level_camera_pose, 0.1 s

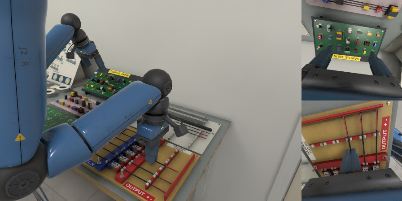R 22 376 456, 0 100 0, -54 0 -84, 2. L -255 237 929, 27 87 42, -82 -3 57, 94. Base. Camera 1223, 2 40 92, 100 -5 0
R506594364500600500446500416002 L436559482527587542418497557094 B500500500

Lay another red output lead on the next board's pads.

R506595364500600500446500416000
